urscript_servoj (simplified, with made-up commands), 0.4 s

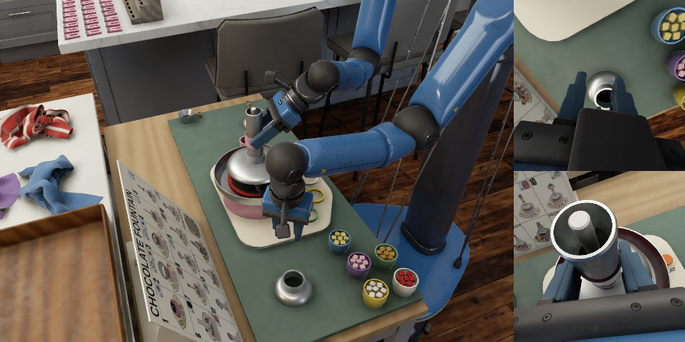R joints -38 9 105 -36 -78 -136, 564 1 224, 76 -13 -64, -17 -98 0, 47. L joints 7 29 74 6 -110 -134, 580 252 139, -10 -12 -99, -77 63 0, 33. Torso joints 687. Base. Camera 845 814 835, -25 -72 -64, -93 36 -3
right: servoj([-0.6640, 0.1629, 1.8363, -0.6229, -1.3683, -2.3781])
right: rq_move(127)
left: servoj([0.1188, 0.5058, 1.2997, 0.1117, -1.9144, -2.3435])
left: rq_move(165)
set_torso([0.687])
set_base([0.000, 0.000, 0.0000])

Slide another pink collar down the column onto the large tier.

right: servoj([-0.6631, 0.1397, 1.7679, -0.6334, -1.2913, -2.3237])
right: rq_move(154)
left: servoj([0.1189, 0.5061, 1.2987, 0.1117, -1.9139, -2.3436])
set_base([0.000, 0.000, -0.0001])
